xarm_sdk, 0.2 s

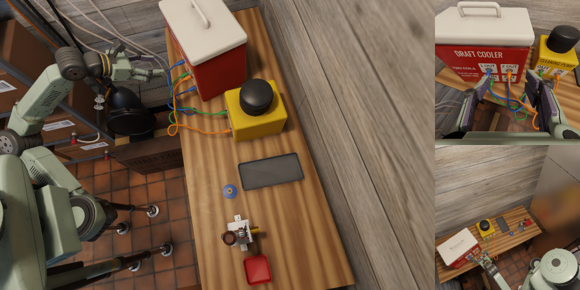R 638 352 1144, 80 4 -59, 4 -100 -1, 70. Base. Camera 659 -237 1767, 7 34 -94, 89 -44 -9
arm.set_servo_cartesian([637.9, 351.6, 1143.8, -179.5, -53.6, 1.9])
arm.set_gripper_position(493)
base.move(0.0, 0.0, 0.0)

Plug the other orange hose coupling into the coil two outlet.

arm.set_servo_cartesian([634.3, 349.7, 1140.2, -180.0, -53.0, 1.7])
